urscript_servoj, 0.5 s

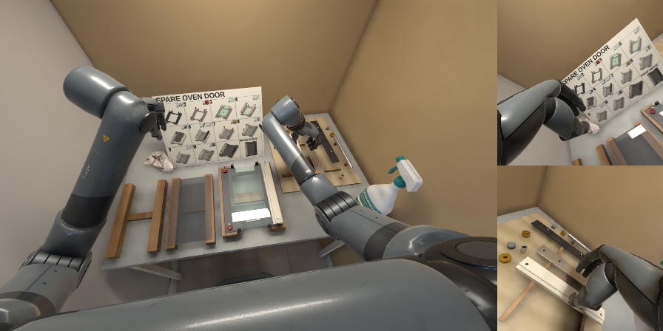R joints 30 9 -13 69 -20 -105 100, 606 -304 82, 0 0 -100, 0 -100 0, 44, tips 16 16 124, 26 76 125, 6 77 125, -15 77 121. L joints 24 31 -18 125 21 -101 37, 552 190 277, 1 0 -100, -100 0 -1, 20, tips 17 -29 123, 25 -65 125, 6 -65 125, -13 -40 67. Torso joints 755. Base. Camera 121 -10 669, 57 -8 -82, -14 -99 0
servoj([0.5293, 0.1549, -0.2212, 1.2033, -0.3572, -1.8277, 1.7507]) # right
rq_move(139) # right
set_thumb([0.016, 0.016, 0.124]) # right
set_index([0.026, 0.076, 0.125]) # right
set_middle([0.006, 0.077, 0.125]) # right
set_ring([-0.015, 0.077, 0.121]) # right
servoj([0.4117, 0.5430, -0.3093, 2.1868, 0.3722, -1.7569, 0.6438]) # left
rq_move(201) # left
set_thumb([0.017, -0.029, 0.123]) # left
set_index([0.025, -0.065, 0.125]) # left
set_middle([0.006, -0.065, 0.125]) # left
set_ring([-0.013, -0.040, 0.067]) # left
set_torso([0.755])
set_base([0.000, 0.000, 0.0000])

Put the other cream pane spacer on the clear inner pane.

servoj([0.5052, 0.1427, -0.2348, 1.1266, -0.3619, -1.7355, 1.8042]) # right
set_thumb([0.017, 0.016, 0.124]) # right
set_index([0.027, 0.076, 0.125]) # right
set_middle([0.006, 0.076, 0.125]) # right
servoj([0.4122, 0.5428, -0.3090, 2.1855, 0.3727, -1.7564, 0.6433]) # left
set_base([0.000, 0.000, -0.0002])
